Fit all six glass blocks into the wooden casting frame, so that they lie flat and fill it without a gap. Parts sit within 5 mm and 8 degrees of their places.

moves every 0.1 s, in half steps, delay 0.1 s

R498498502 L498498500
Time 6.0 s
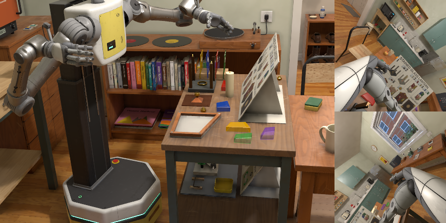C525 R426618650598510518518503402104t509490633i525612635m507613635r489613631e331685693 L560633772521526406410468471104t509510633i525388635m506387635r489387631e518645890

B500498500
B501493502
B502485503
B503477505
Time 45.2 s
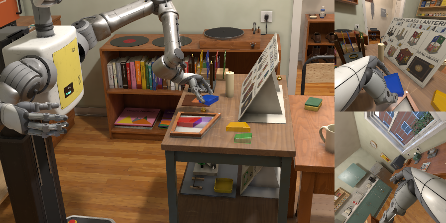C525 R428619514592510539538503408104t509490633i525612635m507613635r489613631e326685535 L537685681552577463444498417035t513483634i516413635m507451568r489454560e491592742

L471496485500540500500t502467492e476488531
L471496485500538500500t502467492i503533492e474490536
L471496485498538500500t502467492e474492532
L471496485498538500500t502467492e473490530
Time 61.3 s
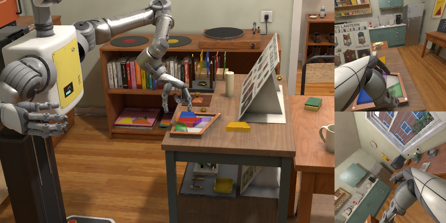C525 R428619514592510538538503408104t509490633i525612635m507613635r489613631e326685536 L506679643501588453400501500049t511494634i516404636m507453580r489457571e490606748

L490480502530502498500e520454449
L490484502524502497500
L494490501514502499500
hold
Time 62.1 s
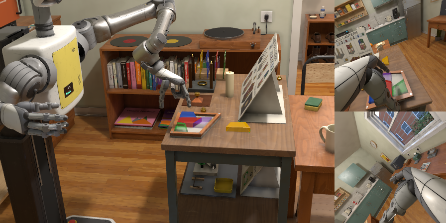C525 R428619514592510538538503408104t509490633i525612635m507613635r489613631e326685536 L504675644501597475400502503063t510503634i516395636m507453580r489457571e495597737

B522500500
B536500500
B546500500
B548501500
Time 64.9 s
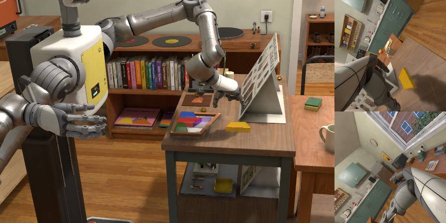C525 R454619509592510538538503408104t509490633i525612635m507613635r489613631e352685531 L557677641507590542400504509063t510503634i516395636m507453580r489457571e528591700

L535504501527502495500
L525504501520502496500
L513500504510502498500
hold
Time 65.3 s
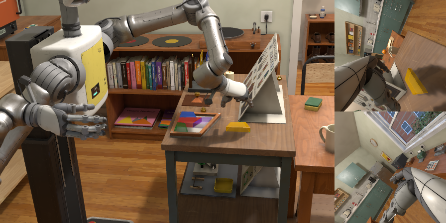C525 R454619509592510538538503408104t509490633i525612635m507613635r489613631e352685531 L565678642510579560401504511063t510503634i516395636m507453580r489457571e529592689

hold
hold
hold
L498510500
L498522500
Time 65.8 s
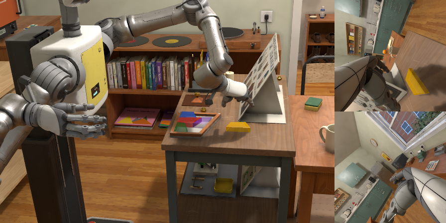C525 R454619509592510538538503408104t509490633i525612635m507613635r489613631e352685531 L565678642510579560401504511063t510503634i516395636m507453580r489457571e529592688

L498536502
L500544502500500498500
L500546502
L498542502
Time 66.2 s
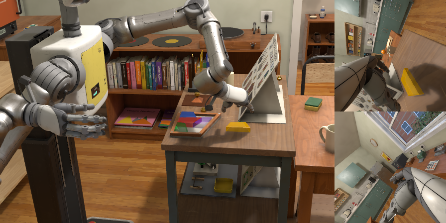C525 R454619509592510538538503408104t509490633i525612635m507613635r489613631e352685531 L565683642510579560401504511063t510503634i516395636m507453580r489457571e530596687

L498532500
L498522500
L498510502
L498502502
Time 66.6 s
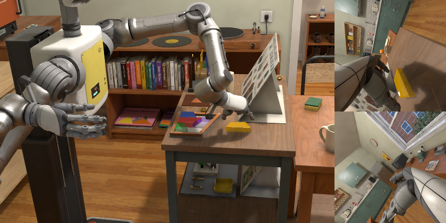C525 R454619509592510538538503408104t509490633i525612635m507613635r489613631e352685531 L566692641511579561401505511063t510503634i516395636m507453580r489457571e531601685

hold
hold
L498510502
L500524502
L500530502t500497500i500504500
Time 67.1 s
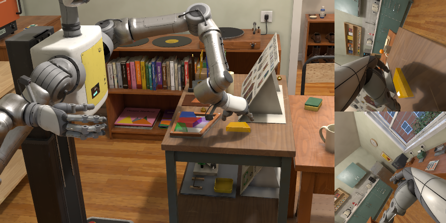C525 R454619509592510538538503408104t509490633i525612635m507613635r489613631e352685531 L565693641511579560401505511063t510503634i516395636m507453580r489457571e531602685

L498528502t501495500i500505500
L496520503t501492500i500508500
L498510502i500501500
Lt500491500i501510500m500500499r500500499
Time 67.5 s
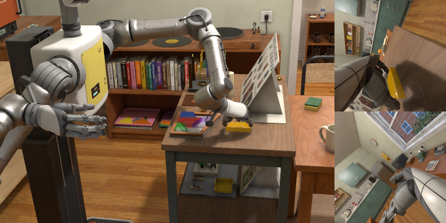C525 R454619509592510538538503408104t509490633i525612635m507613635r489613631e352685531 L566699641511579560401505511055t511498634i516401636m507453580r489457571e531606683

L498500502t501475499i502526499m500500497r500500497
Lt502458494i503542494m500500496
Lt503456493i504542493r500500497
Lt503456492i504542492m500500497r500500497
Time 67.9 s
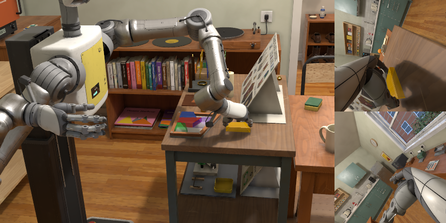C525 R454619509592510538538503408104t509490633i525612635m507613635r489613631e352685531 L566699642511579560401505511049t511494634i516405636m507453577r489457568e531606683

Lt502460493i503539493m500500497r500500497
L498498500t502465495i502535495m500500497r500500497
L498486500t502468496i502532496m500500497r500499497
L498468502500498500500t501471497i502528497m500500497r500499497
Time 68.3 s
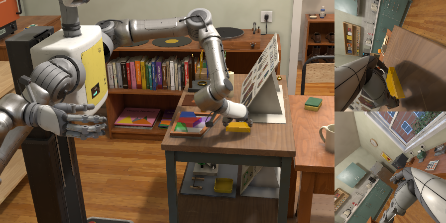C525 R454619509592510538538503408104t509490633i525612635m507613635r489613631e352685531 L566699642511579560401505511048t511493634i516405636m507453574r489457565e531606683

L495452503500488500500t501474498i501525498m500500497r500499497
L489446504500476500500t501476498i501524498m500500497r500499498
L484454503500466500500t501477499i501523499m500499498
L484462503500462500500t501478499i501522499m500499498r500498499
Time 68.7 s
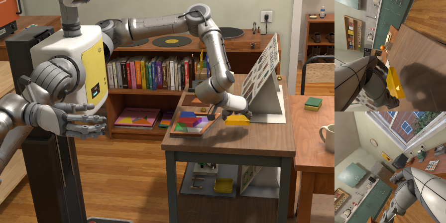C525 R453619509592510538538503408104t509490633i525612635m507613635r489613631e352685531 L564690642504579561400505500049t511494634i517405636m507453569r489455561e531602683

L485470505500460502500t501477499m500498499
L485474505500460500500t501473498i501525498e494486469
L483478505500460500500t502472498i502527498e489472457
L483480505502460500500t502471497e487468454
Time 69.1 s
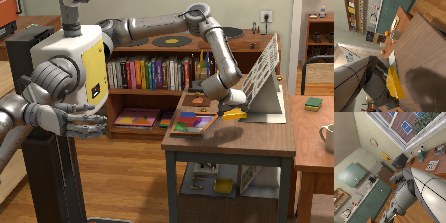C525 R454619510592510538538503408104t509490633i525612635m507613635r489613631e352685531 L560685642487579559404504473050t511494634i516405636m507451568r489453560e530600679

L483480505502460500500t502472497e487474458
L485482505500460500500t502472497e489480464
L485482507500460500500t502473498e491486473
L484484509500460500500t502474498e491488477
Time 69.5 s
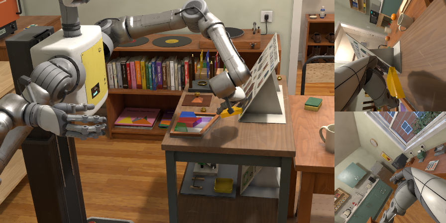C525 R454619509592510538538503408104t509490633i525612635m507613635r489613631e352685531 L556682643470579553416505446050t511493634i517405636m507451568r489453560e528594672

L483484507500462500500t502475498i501526498e494492481
L483486507500462500500t502475498i500525498e495494483
L483486507500460500500t502475498e498502492
L484486509500460500500t502475498e503510504
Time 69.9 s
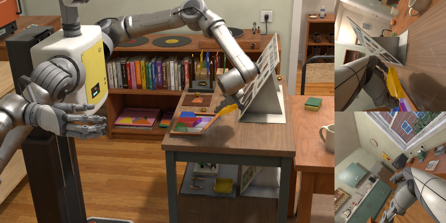C525 R454619509592510538538503408104t509490633i525612635m507613635r489613631e352685531 L552679644457579543434505425050t511494634i517405636m507451568r489453560e526592668

L484488509500460500500t502476498i501524498e506516511
L484488509500460502500t502476498e505514515
L482488510500460502500t502476498e503506505
L482490512500460500500t502477499i501523499e502498508
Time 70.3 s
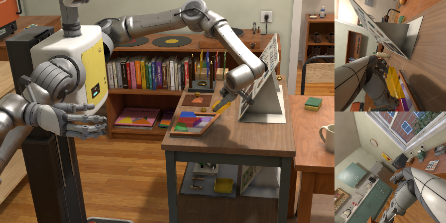C525 R454619509592510538538503408104t509490633i525612635m507613635r489613631e352685531 L549677644446579529458505409050t511494634i516405635m507451568r489453560e527594670

L482488512500462500500t502478499i501521499e503500516
L484488513498462500500t502479499
L485488515498460502500t502478499
L485488517500460502500t502478499
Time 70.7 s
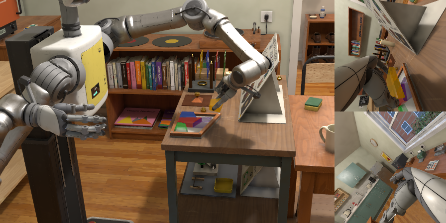C525 R454619509592510538538503408104t509490633i525612635m507613635r489613631e352685531 L546675645441580515481505402050t511494634i516405635m507451568r489453560e528593674

L487488519500460500500t502478499
L488488521500460500500t502478499
L488488523500460502500t502478499
L489488525498460502500t502478499
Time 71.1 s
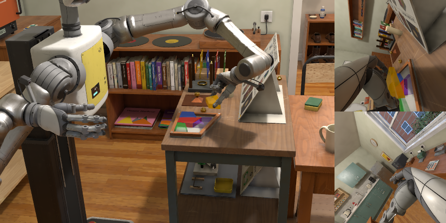C525 R454619509592510538538503408104t509490633i525612635m507613635r489613631e352685531 L543673648439580498510505401050t511494634i516405635m507451568r489453560e529595683

L491490524498460500500t502478499
L491490526500462500500t502478499e500498549
L489490525500462502500t501478499e497494547
L489488525500460500500t501478499
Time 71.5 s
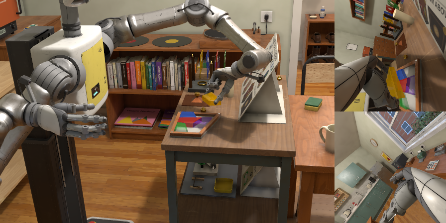C525 R454619510592510538538503408104t509490633i525612635m507613635r489613631e352685531 L541672651442579481537505407050t511494634i516405635m507451568r489453560e530594694

L489490525498460500500t501478499
L489492525498460500500t501478499
L489492525498460502500t501478499
L486492523498460502500t501478499
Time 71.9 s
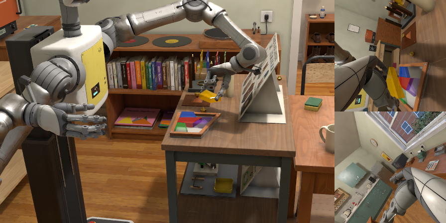C525 R454619509592510539538503408104t509490633i525612635m507613635r489613631e352685531 L539670656451579464564504424050t511494634i516405635m507451568r489453560e528593707

L486494523498462500500t501478499
L486496523500462500500t501478499
L488498523500460500500t501477499
L488500523500460500500t501477499
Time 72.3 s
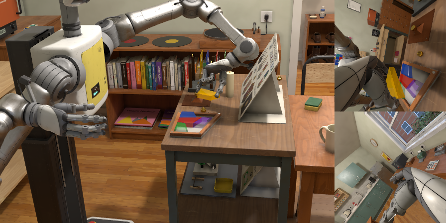C525 R454619509592510539538503408104t509490633i525612635m507613635r489613631e352685531 L537669659462579453581504441050t511494634i516405635m507451568r489453560e524592720

L486502523498460500500t501477499
L486504523498460500500t501477499
L486512523498462500500t501477499
L486520521498464500500t501477499i501522499
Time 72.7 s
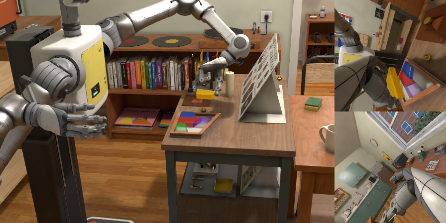C525 R454619510592510539538503408104t509490633i525612635m507613635r489613631e352685531 L536670663477579444594504467050t511494634i516405635m507451568r489453560e519592733

L489538516498472500500t501477499
L492552512500480500500t501476499
L497562505500490500500t501476499i502523499
L498562502t501476499
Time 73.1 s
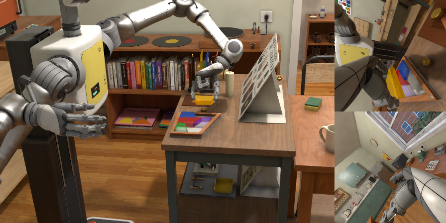C525 R454618510592510538538503408104t509490633i525612635m507613635r489613631e352685531 L534680666489579440599505489050t511494634i516405635m507451568r489453560e515595742

L498550500t501475498i502524498e512528489
L498534502t501474498i501525498e508514490
L496516501t501473498
Lt501474498
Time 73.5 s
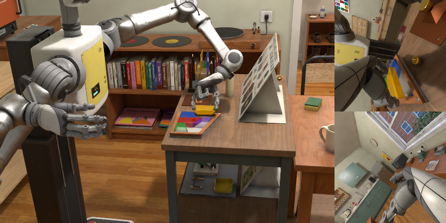C525 R454619510592510538538503408104t509490633i525612635m507613635r489613631e352685531 L534689666489579439599505489050t511494634i517405635m507451568r489453560e517601741

Lt501475498
Lt501475498i501524498
Lt501476498
Lt501476499i501523499
Lt501476499
L499502504t501477499i502522499
L499506504502498500500t501475498i502524498
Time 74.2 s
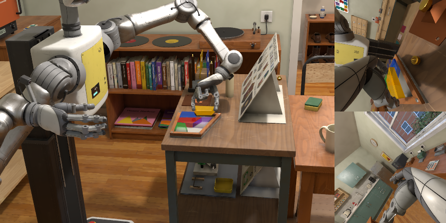C525 R454619510592510538538503408104t509490633i525612635m507613635r489613631e352685531 L534690666490579440599505489050t511494634i516405635m507451568r489453560e517601741

L499508504t501473498i502526498
L498508502t501473498
L498508502t501473498i501525498
L498506500t501474498
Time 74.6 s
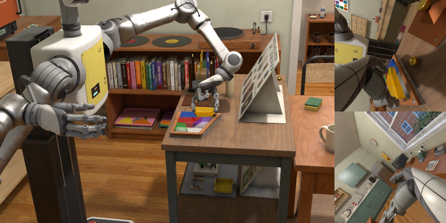C525 R454619510592510538538503408104t509490633i525612635m507613635r489613631e352685531 L534692666490580440599505490050t511494634i517405635m507451568r489453560e517602740

L498506500t501474498i501524498
L498508500t501481499i501518499
Lt500493500i500506500
Lt500501500i500499500
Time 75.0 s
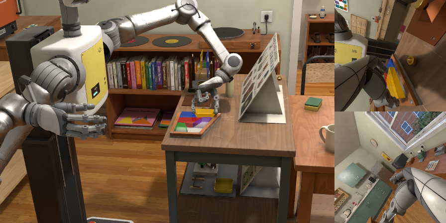C525 R454619510592510538538503408104t509490633i525612635m507613635r489613631e352685531 L534693666490580440599505490050t511494634i516405635m507451568r489453560e517604740

hold
hold
Lt500501500i501500500
Lt499503500i500497500
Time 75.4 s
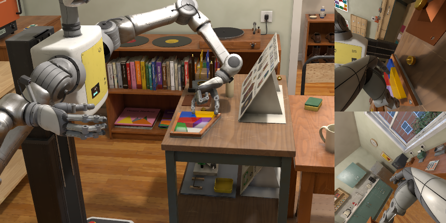C525 R454619510592510538538503408104t509490633i525612635m507613635r489613631e352685531 L534694666490579440599505490052t511496634i516403635m507451568r489453560e517604740

Lt499504500i500494500m500501503r500501503
Li500494500m500501506r500501506
Li500497500m500500506r500501506
Lm500500507r500501506
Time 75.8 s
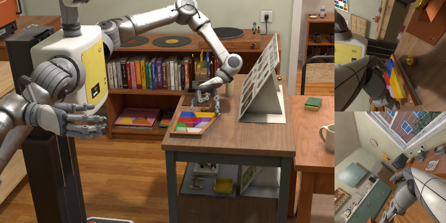C525 R454619510592510538538503408104t509490633i525612635m507613635r489613631e352685531 L534694666490580440599505490058t510499634i516398635m507452571r489454563e517604740

Li500501500m500501506r500502505
hold
Lm500501502r500501502
Lm500500501
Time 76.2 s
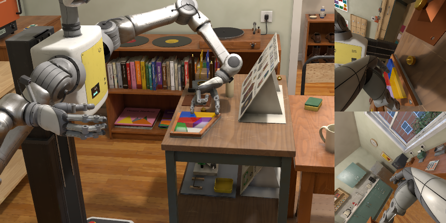C525 R454619510592510538538503408104t509490633i525612635m507613635r489613631e352685531 L534694666490580440599505490059t510500634i516398635m507453578r489456570e517604740

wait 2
L498480500
L498460500
L498436502
L498418502t500499500i500502500
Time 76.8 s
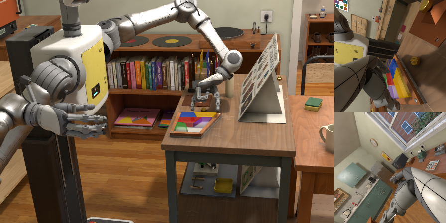C525 R454619510592510538538503408104t509490633i525612635m507613635r489613631e352685531 L534689666490580440599504490058t510500634i516398635m507453580r489457571e516602741

L498400500t501496500i500506500e480444510
L500390502500502500500
L509392515504510499500t501496500i500505500
L520402531508518498500t501496500i500503500
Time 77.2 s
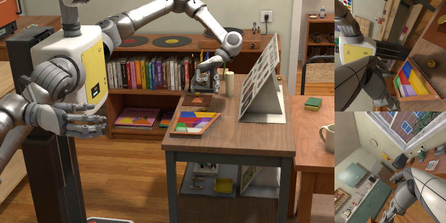C525 R454619510592510538538503408104t509490633i525612635m507613635r489613631e352685531 L535668667490580441599504489052t511496634i516404635m507453580r489457571e512591744

L536428546514526497500t500493500i500508500
L544454556518532496500t500499500i500501500e515474462
L547478564519534494500t500499500e522482455
L547488564519536494500t500501500
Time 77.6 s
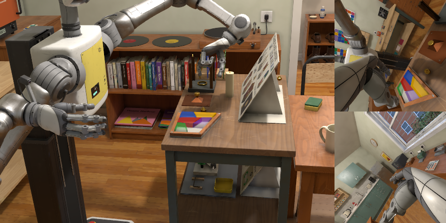C525 R454618510592510538538503408104t509490633i525612635m507613635r489613631e352685531 L542655677482585451596503471045t512492634i516408635m507453580r489457571e512584740

L545496564519536492500
L545498564518536490500
L545500564518536488500
L545500564518536488500
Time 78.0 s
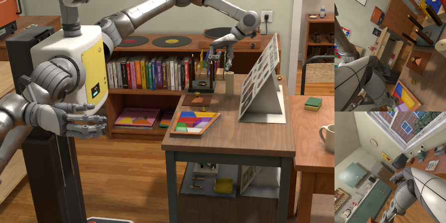C525 R454619510592510538538503408104t509490633i525612635m507613635r489613631e352685531 L551654691477591466586503449047t512492634i516406635m507453580r489457571e515582734

L544500565516536487500e509488474
L544500567516536487500
L544500567515536485500
L544500567515536485500
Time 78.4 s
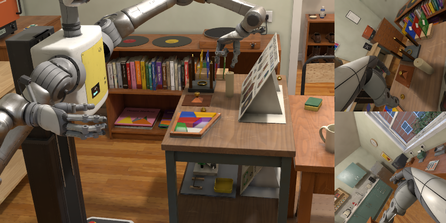C525 R454619510592510538538503408104t509490633i525612635m507613635r489613631e352685531 L560654705478596481571502429047t512492634i516406635m507453580r489457571e516580730

L544500567513536483500
L544500567513536481500
L542500567511536482500
L542500567511536482500
